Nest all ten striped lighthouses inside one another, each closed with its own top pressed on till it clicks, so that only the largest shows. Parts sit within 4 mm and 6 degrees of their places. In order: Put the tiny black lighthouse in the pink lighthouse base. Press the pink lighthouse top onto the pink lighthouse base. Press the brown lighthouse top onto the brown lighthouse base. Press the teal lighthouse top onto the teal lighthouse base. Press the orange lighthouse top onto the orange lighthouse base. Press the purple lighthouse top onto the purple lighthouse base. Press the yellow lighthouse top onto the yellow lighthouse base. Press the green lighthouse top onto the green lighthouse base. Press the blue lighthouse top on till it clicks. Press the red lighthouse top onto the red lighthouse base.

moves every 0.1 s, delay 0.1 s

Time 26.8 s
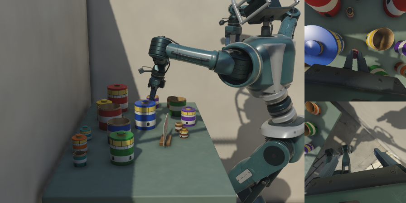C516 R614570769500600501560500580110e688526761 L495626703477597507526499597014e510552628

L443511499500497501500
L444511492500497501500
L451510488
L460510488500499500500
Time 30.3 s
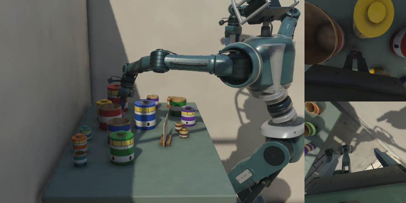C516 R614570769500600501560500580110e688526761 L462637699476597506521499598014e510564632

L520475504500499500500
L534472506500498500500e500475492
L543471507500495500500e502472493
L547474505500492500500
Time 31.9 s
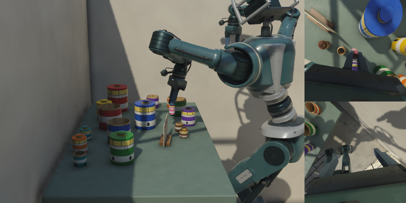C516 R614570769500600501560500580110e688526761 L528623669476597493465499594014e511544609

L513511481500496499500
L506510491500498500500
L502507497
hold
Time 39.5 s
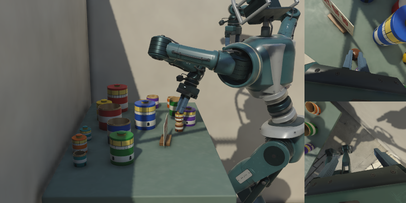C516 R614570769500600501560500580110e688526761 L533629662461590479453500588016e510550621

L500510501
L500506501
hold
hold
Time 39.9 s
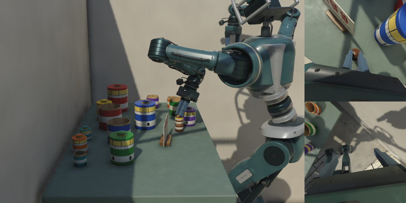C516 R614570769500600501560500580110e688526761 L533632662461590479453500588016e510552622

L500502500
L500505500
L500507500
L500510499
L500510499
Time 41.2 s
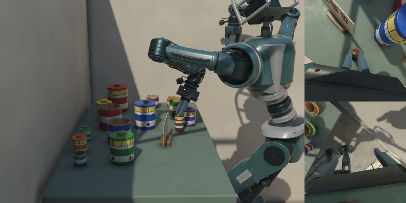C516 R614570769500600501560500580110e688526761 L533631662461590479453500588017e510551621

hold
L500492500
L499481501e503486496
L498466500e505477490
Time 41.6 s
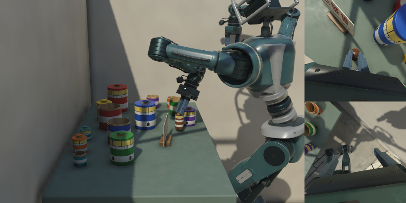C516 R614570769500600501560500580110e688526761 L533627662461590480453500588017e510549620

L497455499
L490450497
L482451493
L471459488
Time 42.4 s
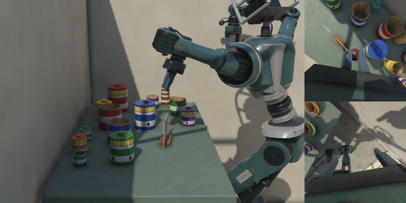C516 R614570769500600501560500580110e688526761 L512597651461590480453499588017e515540590

L458497465
L459501463
L460503463
L461505462499499501500
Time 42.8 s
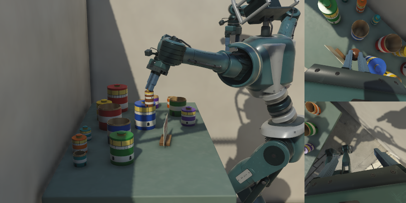C516 R614570769500600501560500580110e688526761 L494596636461590481453499588017e521549572

L462506461
L463507461
L463509460
L463510460
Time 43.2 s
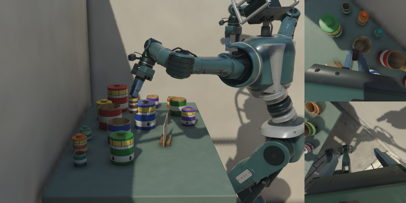C516 R614570769500600501560500580110e688526761 L478600620461590480453499588017e527558562

L463510461
L464510461
L464511460
L464512460
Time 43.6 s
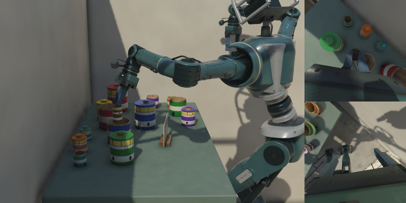C516 R614570769500600501560500580110e688526761 L462604603461590480453499588017e531563556

L465513461
L465513462
L465513462
L465514462
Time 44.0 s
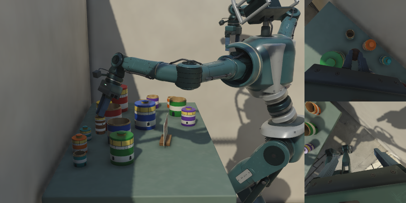C516 R614570769500600501560500580110e688526761 L447610586461590480452499588017e531564556

L467515464
L470514468
L476513475500501500500
L485511486
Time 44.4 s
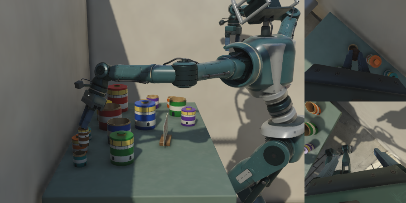C516 R614570769500600501560500580110e688526761 L435616572461590480453499588017e528563560

L492510495
L497506499500500501500
hold
hold
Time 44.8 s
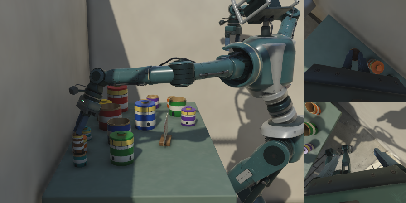C516 R614570769500600501560500580110e688526761 L433619570460589480453498588017e527563561

hold
L500501501
L501503502
L501504502
L501504500
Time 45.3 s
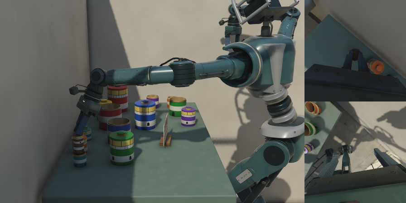C516 R614570769500600501560500580110e688526761 L433620571460589480453498588017e527563561

L500506500e499497502
L500509500
hold
hold
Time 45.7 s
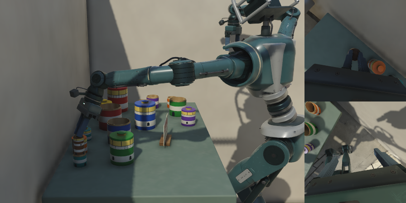C516 R614570769500600501560500580110e688525761 L433623571460590480453499588017e526563562

hold
L500514500
L500526500
L500524500
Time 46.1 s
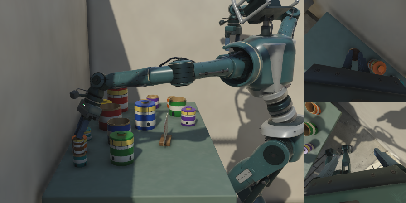C516 R614570769500600501560500580110e688525761 L433626571460590480453498588017e526563562

L500513500
L501506500
L500503500500500500520
hold
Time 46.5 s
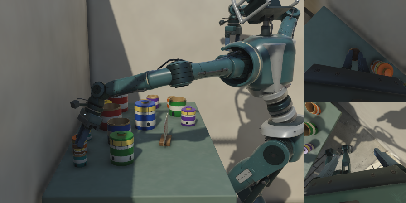C516 R614570769500600501560500580110e688525761 L433632571460589480453498588017e525564563

hold
hold
hold
hold
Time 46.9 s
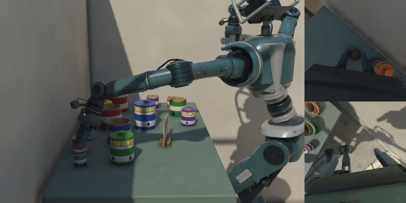C516 R614570769500600501560500580110e688525761 L433632571460589480453498588037e525564563

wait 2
L501491501
L501482504
L503472516
L505469528
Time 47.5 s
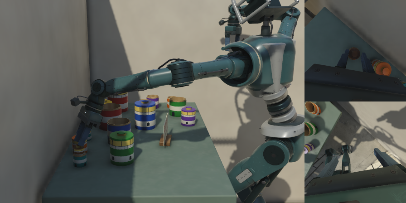C516 R614570769500600501560500580110e688525761 L433627572460589480453498588037e526563562

L506478541
L507493548
L506509543500499500500
L504518532
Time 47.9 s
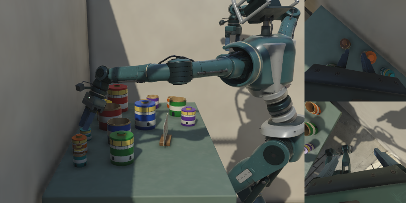C516 R614570769500600501560500580110e688525761 L436620590460589480453499588037e523561566

L503518519
L501513510
L500507504
hold
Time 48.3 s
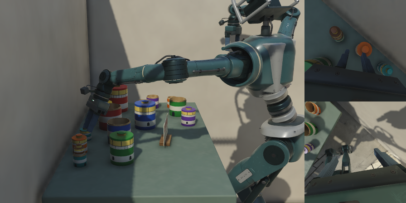C516 R614570769500600501560500580110e688525761 L437626597460589480452499588037e521562569

hold
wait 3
L500499499
hold
hold
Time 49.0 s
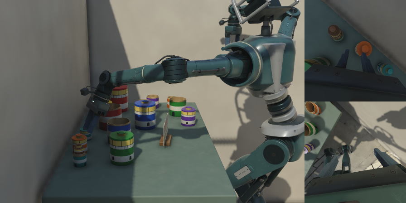C516 R614570769500600501560500580110e688525761 L437626597460589480452499588037e521562569

hold
B503499495
B511495482
B520490468
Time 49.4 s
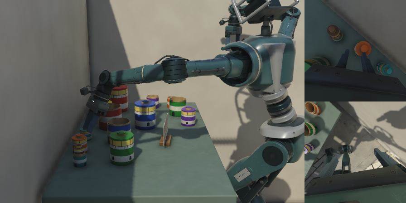C516 R616570770500600501562499579110e690525761 L435626602460590481454498589037e519562572

B522489465
B516492475
hold
hold
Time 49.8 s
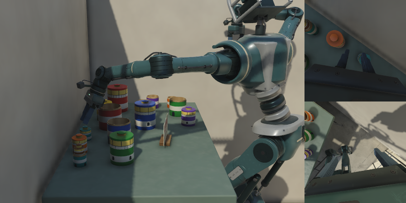C516 R622570778500600500567500574110e695525763 L429626624458589483461499592037e510562588

hold
hold
hold
hold
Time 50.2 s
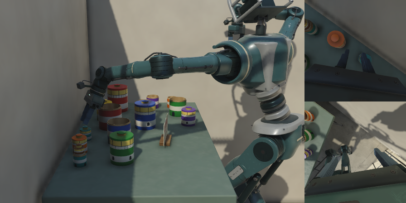C516 R621570778500600501567500574110e694525763 L429626623458589483460499592037e510562587

L499497509501500498500
L498495519502500495500
L495499530503501494500
L494507533503501494500
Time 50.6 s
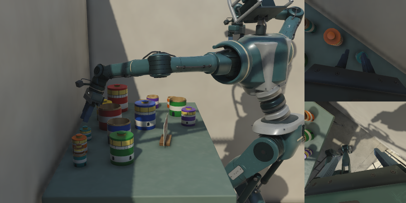C516 R621570778500600501567500574110e694525763 L428625630463592486461498592037e507561593

L496512524502500495500
L498513510501500497500
L500508501
hold
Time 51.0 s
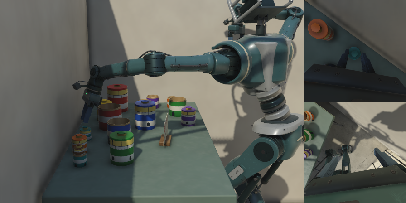C516 R621570778500600501567500574110e694525763 L427630636468594488461499592037e504562600

L500500500
hold
L500502500
L500512500
L500521500
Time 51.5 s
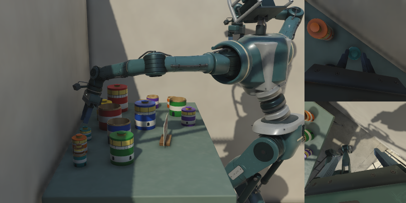C516 R621570778500600501567500574110e694525763 L427631636468594488461498592037e504563600

L500519500
L500511500
L500505500
hold
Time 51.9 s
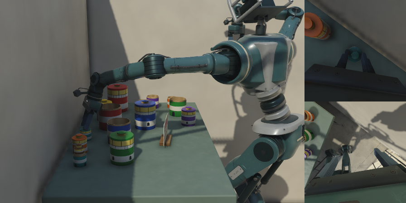C516 R621570778500600501567500574110e694525763 L427637636468594488461498592037e504565602

hold
L500500500500500500463
hold
hold
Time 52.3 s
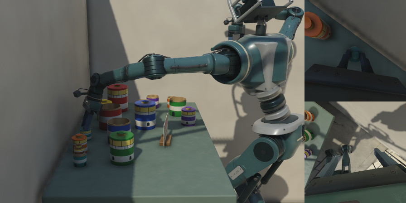C516 R621570778500600501567500574110e694525763 L427637636468594488461499592023e504565602

hold
hold
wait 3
L500493500
L500483498
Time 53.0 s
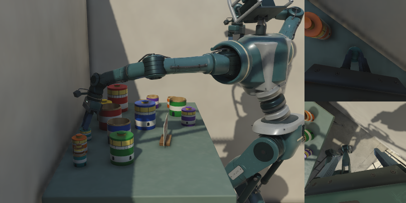C516 R621570778500600501567500574110e694525763 L427637636468594488461499592020e504565601

L501470490
L501461480
L502459471
L501462464
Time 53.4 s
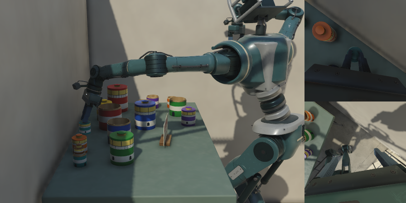C516 R621570778500600501567500574110e694525763 L427624630468594488461498592020e507561593

L501469457
L501477452
L501484449
L502489447
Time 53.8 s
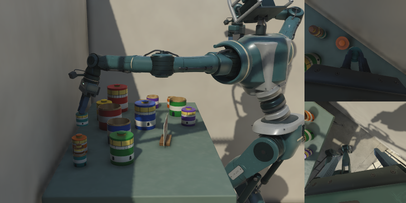C516 R621570778500600501567500574110e694525763 L428612612468594488461498592020e513561582

L503494447
L505499446
L507502446
L508504450
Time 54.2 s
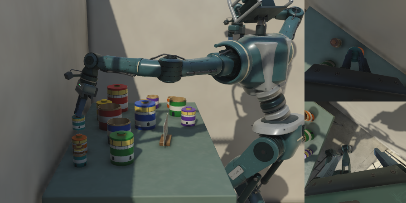C516 R621570778500600501567500574110e694525763 L430610589468594488461498592020e520564573

L508507456
L507509465
L504509479
L502509490
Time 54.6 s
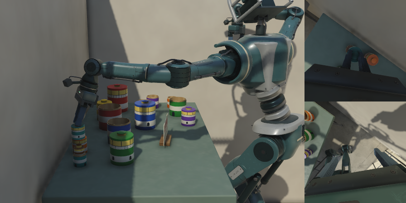C516 R621570778500600501567500574110e694525763 L432613572467594488461498592020e525566568

hold
hold
L500500501
hold
hold
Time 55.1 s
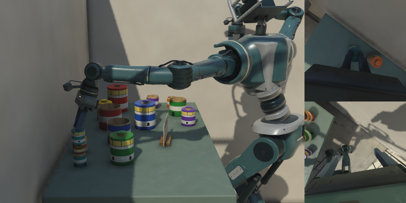C516 R621570778500600501567500574110e694525763 L433615570467594488461498592020e525566568

hold
hold
L500500501
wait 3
L499506500
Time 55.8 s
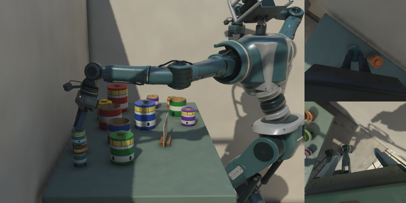C516 R621570778500600501567500574110e694525763 L433615571467594488461498592020e525566568

L499512500
L500514500
L501512500
L500511499
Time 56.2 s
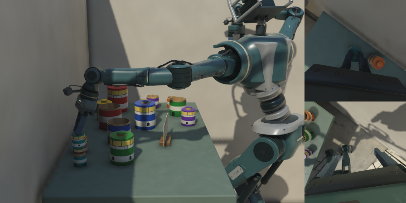C516 R621570778500600501567500574110e694525763 L433620571468594488461498592020e525566568

L500510500
L500506500
hold
hold
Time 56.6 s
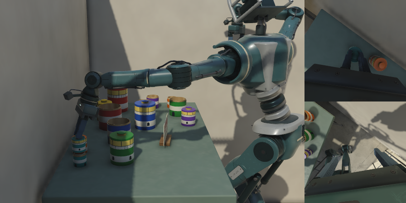C516 R621570778500600501567500574110e694525763 L433623571467594488461498592020e525567568

L500500500
L500501500
L500506500
L501511500
L501514500
L500514500
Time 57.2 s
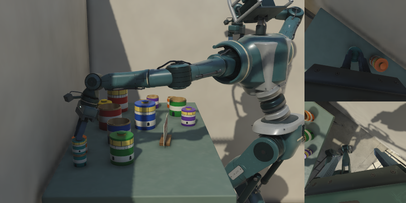C516 R621570778500600501567500574110e694525763 L433626571467594488461498592020e525567568

L500513500
L500518500
L500519500
L500517499
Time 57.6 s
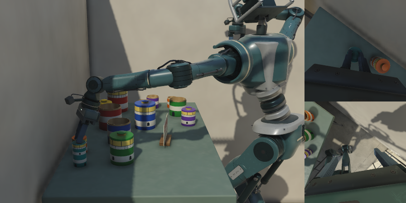C516 R622570778499600500567500574110e694525763 L433627571466593487461498592020e524566569

L500510499
L500503499
L500497500
L501493500
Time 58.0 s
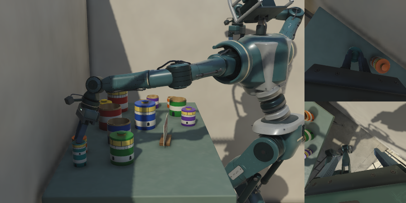C516 R621570778500600501567500574110e694526763 L432627571467594488461498592020e524567568

L500493500
hold
L500499500
hold
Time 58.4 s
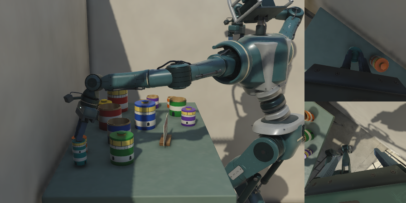C516 R621570778500600501567500574110e694525763 L433625571468594488461498592020e525567568

L500498500
L501492502
L503484507
L509476520
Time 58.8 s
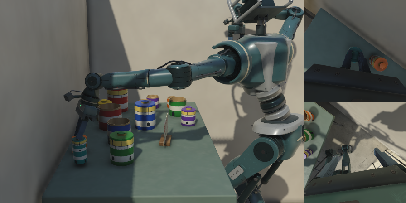C516 R621570778500600501567500574110e694525763 L433622572467594488461498592020e525566568

L516470533
L520470540
L521471542500501500500
L521473544500502500500
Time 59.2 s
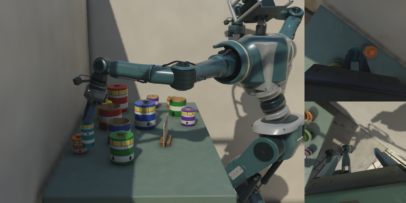C516 R621570778500600501567500574110e694525763 L441610587467594488462498592020e528567565

L522474546500503500500
L522475546500504499500
L523476547501504499500
L523478548501505500500
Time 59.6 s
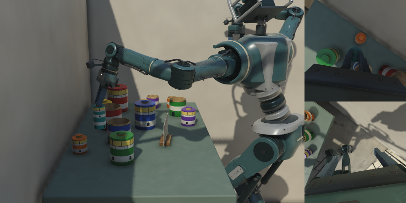C516 R621570778500600501567499574110e694525763 L451599606467594490467498594020e526565567

L523479548500505500500
L523480548500506500500
L523482549500506500500
L524484549500505499500
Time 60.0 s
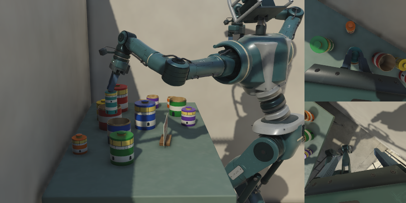C516 R621570778500600501567499574110e694525763 L461590627465593492474498597020e520563573

L524486549500505499500e483486522
L524488550500506500500e484484523
L524490551501506500500e484484525
L524493550501506500500
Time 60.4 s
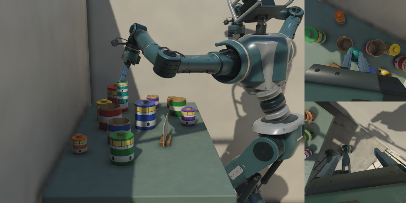C516 R621570778500600501567500574110e694525763 L471585648465594495482499598020e513557583

L525495551500506500500
L525498551500505500500
L525500551500505500500
L525502551500506500500e488487540
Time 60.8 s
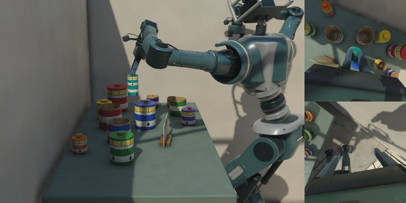C516 R621570778500600501567499574110e694525763 L482583669465593497490499599020e506551598

L525504551500506500500e490488542
L525505551501506500500e493488544
L525507550501506500500e495492545
L525508550501506500500
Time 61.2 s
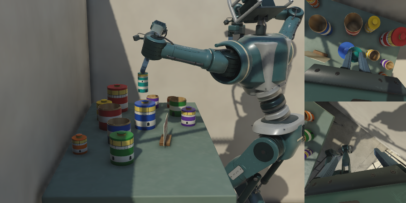C516 R621570778500600501567499574110e694525763 L493586691464593500498499600020e503547617

L525510550500506500500
L525512549500506500500
L525512549501505500500
L526513549501505500500
